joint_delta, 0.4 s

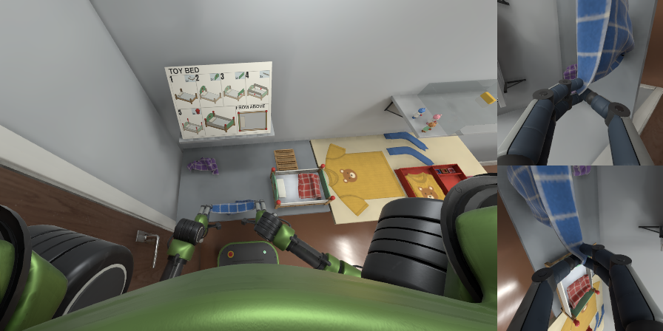R joints -53 -30 122 -6 -83 52, 319 -63 249, 77 4 -64, 64 -3 77, 0, tips 0 -3 146, 12 8 147, -12 9 148. L joints -17 -42 126 -2 -75 9, 317 169 247, 76 -11 -64, -63 9 -77, 0, tips 0 4 145, 12 -4 147, -12 -1 146. Torso joints 837. Base. Camera 95 -4 1064, 47 -3 -88, -6 -100 0

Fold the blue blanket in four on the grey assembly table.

R480495619486393508500t500517490i500486494m500484493 L505472629502412480500t500484491i500515493m500512494 B500500500
